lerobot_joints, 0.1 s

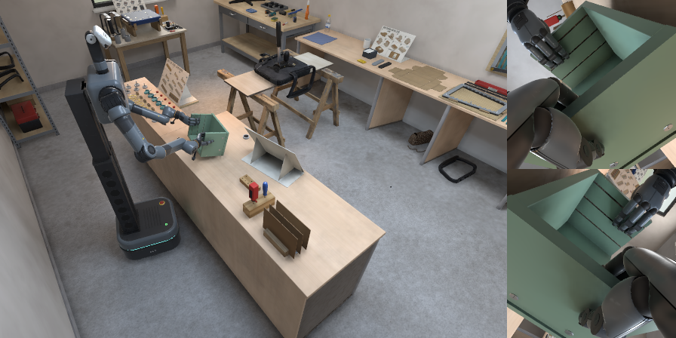R joints 15 35 -57 87 52 9 -97, 581 -61 163, 95 13 -28, -13 99 0, 9, tips 16 36 123, 25 61 124, 6 62 124, -14 62 120. L joints -10 26 -27 83 -19 17 -45, 544 206 161, 95 12 -28, -12 99 1, 9, tips 17 -36 123, 25 -62 124, 6 -62 124, -14 -62 121. Torso joints 855. Base. Camera 250 -1783 1466, 26 69 -67, 94 -35 1
{"right_j1.pos": 15.3, "right_j2.pos": 35.1, "right_j3.pos": -56.8, "right_j4.pos": 86.8, "right_j5.pos": 52.1, "right_j6.pos": 9.3, "right_j7.pos": -96.6, "right_grip.pos": 10, "right_thumb_x.pos": 16.5, "right_thumb_y.pos": 36.2, "right_thumb_z.pos": 122.9, "right_index_x.pos": 24.8, "right_index_y.pos": 61.5, "right_index_z.pos": 124.4, "right_middle_x.pos": 5.6, "right_middle_y.pos": 62.3, "right_middle_z.pos": 124.2, "right_ring_x.pos": -14.0, "right_ring_y.pos": 62.4, "right_ring_z.pos": 120.5, "left_j1.pos": -9.8, "left_j2.pos": 26.2, "left_j3.pos": -26.8, "left_j4.pos": 83.1, "left_j5.pos": -18.8, "left_j6.pos": 16.8, "left_j7.pos": -44.5, "left_grip.pos": 10, "left_thumb_x.pos": 16.6, "left_thumb_y.pos": -36.2, "left_thumb_z.pos": 122.7, "left_index_x.pos": 24.8, "left_index_y.pos": -61.6, "left_index_z.pos": 124.2, "left_middle_x.pos": 5.6, "left_middle_y.pos": -62.1, "left_middle_z.pos": 124.2, "left_ring_x.pos": -13.9, "left_ring_y.pos": -61.9, "left_ring_z.pos": 120.6, "t1.pos": 854.8, "forward.pos": 0.0, "left.pos": 0.0, "turn_left.pos": 0.0}

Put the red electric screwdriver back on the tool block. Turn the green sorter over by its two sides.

{"right_j1.pos": 20.0, "right_j2.pos": 32.6, "right_j3.pos": -65.6, "right_j4.pos": 76.0, "right_j5.pos": 51.9, "right_j6.pos": 25.9, "right_j7.pos": -97.7, "right_grip.pos": 0, "right_thumb_x.pos": 25.1, "right_thumb_y.pos": 79.4, "right_thumb_z.pos": 95.8, "right_index_x.pos": 22.9, "right_index_y.pos": 33.1, "right_index_z.pos": 110.6, "right_middle_x.pos": 5.6, "right_middle_y.pos": 48.0, "right_middle_z.pos": 117.5, "right_ring_x.pos": -13.0, "right_ring_y.pos": 55.3, "right_ring_z.pos": 118.1, "left_j1.pos": -8.4, "left_j2.pos": 17.2, "left_j3.pos": -21.4, "left_j4.pos": 72.1, "left_j5.pos": -18.7, "left_j6.pos": 28.9, "left_j7.pos": -57.2, "left_grip.pos": 0, "left_thumb_x.pos": 24.8, "left_thumb_y.pos": -77.6, "left_thumb_z.pos": 97.6, "left_index_x.pos": 22.9, "left_index_y.pos": -34.2, "left_index_z.pos": 111.4, "left_middle_x.pos": 5.6, "left_middle_y.pos": -47.2, "left_middle_z.pos": 117.3, "left_ring_x.pos": -13.0, "left_ring_y.pos": -54.5, "left_ring_z.pos": 118.0, "t1.pos": 853.6, "forward.pos": 0.2, "left.pos": 0.0, "turn_left.pos": 0.0}
